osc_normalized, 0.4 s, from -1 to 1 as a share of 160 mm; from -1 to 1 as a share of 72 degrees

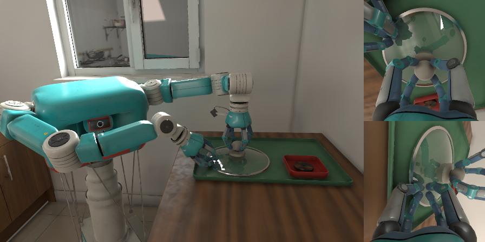R 509 249 27, 25 69 -67, 88 12 45, 13, tips 0 -13 123, 13 0 123, 0 13 123, -13 0 123. L 537 340 60, -1 0 -100, -95 32 1, 37, tips 0 26 123, 25 0 123, 0 -25 123, -26 0 123. Base. Camera 1089 -251 433, -79 52 -33, 56 83 -4

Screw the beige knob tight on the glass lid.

[0.000, 0.000, 0.000, 0.000, 0.000, 0.000, 0.77, 0.000, 0.000, 0.000, 0.000, 0.000, 0.000, 0.000, 0.000, 0.000, 0.000, 0.000, 0.000, 0.001, -0.003, 0.000, 0.004, -0.005, 0.620, 0.29, 0.000, 0.020, 0.001, 0.025, 0.000, 0.001, 0.000, -0.026, 0.001, -0.026, 0.000, 0.001, 0.000, 0.000, 0.000]
